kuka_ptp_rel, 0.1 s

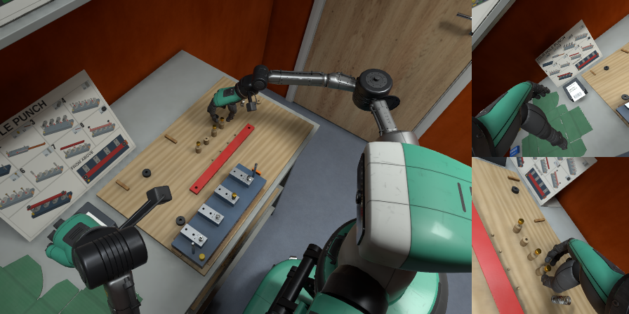R joints 109 56 -107 84 98 -44 -4, 634 -265 904, 1 0 -100, 87 49 1, 25, tips 15 26 125, 24 66 126, 7 66 125, -10 40 66, -21 39 60. L joints 104 60 -41 96 75 -110 26, 491 338 1221, 0 0 -100, -100 0 0, 96, tips 15 12 123, 21 -106 124, 4 -106 125, -13 -107 122, -28 -104 102. Torso joints 206. Base. Camera 228 393 1813, 25 -50 -83, -83 -55 8

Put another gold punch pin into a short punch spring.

R: GRIP(17.2)
R: SET_thumb({thumb_x -0.1, thumb_y 6.5, thumb_z 0.0})
R: SET_index({index_x 0.0, index_y -6.9, index_z 0.0})
R: SET_middle({middle_x 0.0, middle_y -4.1, middle_z 1.0})
